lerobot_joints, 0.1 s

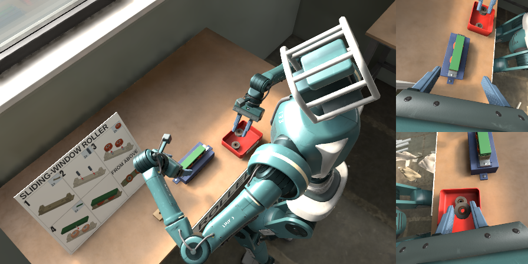R joints 38 42 -59 137 -115 73 -11, 285 -23 71, 2 60 -80, 100 -1 1, 35. L joints 34 61 -24 107 -75 98 -60, 381 259 133, -15 -57 -81, -98 15 8, 90. Torso joints 406. Base. Camera -43 771 1311, 31 -47 -83, -84 -54 -1
{"right_j1.pos": 38.1, "right_j2.pos": 42.2, "right_j3.pos": -58.8, "right_j4.pos": 136.6, "right_j5.pos": -115.5, "right_j6.pos": 73.1, "right_j7.pos": -11.2, "right_grip.pos": 31, "left_j1.pos": 33.7, "left_j2.pos": 60.7, "left_j3.pos": -23.5, "left_j4.pos": 107.4, "left_j5.pos": -74.8, "left_j6.pos": 98.2, "left_j7.pos": -60.5, "left_grip.pos": 82, "t1.pos": 405.6, "forward.pos": 0.0, "left.pos": 0.0, "turn_left.pos": 0.0}

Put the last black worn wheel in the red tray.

{"right_j1.pos": 35.7, "right_j2.pos": 46.1, "right_j3.pos": -60.5, "right_j4.pos": 135.0, "right_j5.pos": -110.7, "right_j6.pos": 70.0, "right_j7.pos": -24.0, "right_grip.pos": 22, "left_j1.pos": 33.7, "left_j2.pos": 60.6, "left_j3.pos": -23.6, "left_j4.pos": 107.4, "left_j5.pos": -74.9, "left_j6.pos": 98.3, "left_j7.pos": -60.4, "left_grip.pos": 82, "t1.pos": 405.6, "forward.pos": -0.1, "left.pos": -0.1, "turn_left.pos": 0.0}
